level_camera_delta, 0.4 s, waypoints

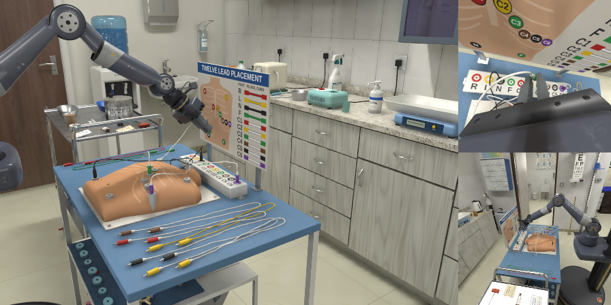R -82 371 1353, 65 73 20, 70 -46 -54, 11. Base. Camera 563, 0 32 95, 100 1 0

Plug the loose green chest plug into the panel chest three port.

R525538461532539514490 B500500500
